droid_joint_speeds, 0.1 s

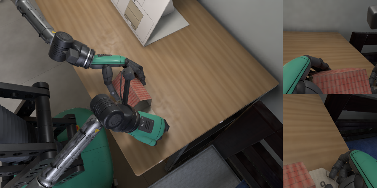R joints 1 12 -25 116 -11 -85 61, 421 -117 4, -1 21 -98, 86 -50 -12, 4, tips 18 33 106, 18 61 108, 6 43 74, -10 40 66, -21 39 59. L joints 16 44 -62 122 -19 -45 117, 392 -2 45, 24 -69 -68, -96 -25 -9, 71, tips 16 -4 125, 21 -91 125, 5 -90 125, -12 -85 122, -27 -89 109. Torso joints 298. Base. Camera 362 -306 659, 9 41 -91, 96 -28 -3

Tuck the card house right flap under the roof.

[-0.03, 0.01, -0.01, -0.01, -0.01, 0.04, 0.02, 0.96, 0.000, 0.000, 0.000, 0.000, 0.000, 0.000, 0.000, 0.000, 0.000, 0.000, 0.000, 0.000, 0.000, 0.000, 0.000, 0.00, 0.00, 0.00, 0.00, 0.00, 0.00, 0.00, 0.41, 0.000, 0.000, 0.000, 0.000, 0.000, 0.000, 0.000, 0.000, 0.000, 0.000, 0.000, 0.000, 0.000, 0.000, 0.000, 0.000, 0.000, 0.000, 0.00]
